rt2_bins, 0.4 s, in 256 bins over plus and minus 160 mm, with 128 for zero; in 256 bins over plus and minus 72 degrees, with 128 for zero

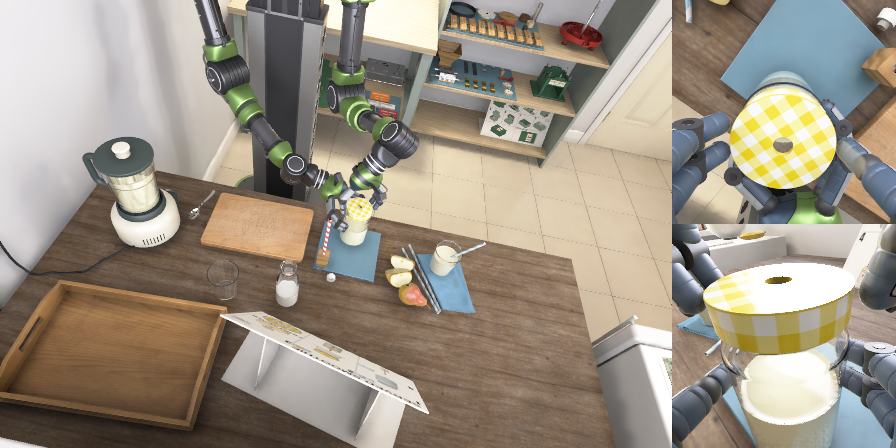R 438 341 87, 65 72 -26, 74 -67 0, 70, tips 0 -42 145, 12 46 146, -12 46 146. L 444 343 149, 1 1 -100, 54 -84 0, 77, tips 0 48 145, 12 -47 147, -12 -47 147. Base. Camera 1220 289 1010, -63 0 -78, -15 98 12

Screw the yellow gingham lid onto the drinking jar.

0 128 128 128 128 128 128 143 128 128 128 128 128 128 128 128 128 129 128 128 128 128 191 98 128 128 128 128 128 128 128 128 128 128 128 128
